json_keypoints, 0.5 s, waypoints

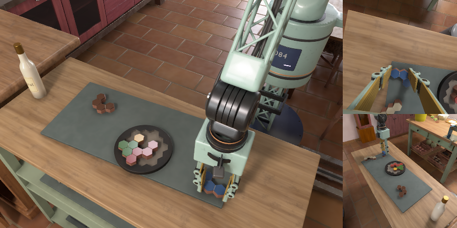R 904 -6 45, 0 0 -100, 10 -99 0, 62. Camera 1307 82 787, -59 -33 -74, -49 87 0
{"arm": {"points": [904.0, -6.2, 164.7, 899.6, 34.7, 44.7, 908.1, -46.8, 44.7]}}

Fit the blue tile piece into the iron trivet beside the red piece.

{"arm": {"points": [902.7, -26.2, 203.1, 894.3, 12.7, 83.1, 911.1, -64.9, 83.1]}}
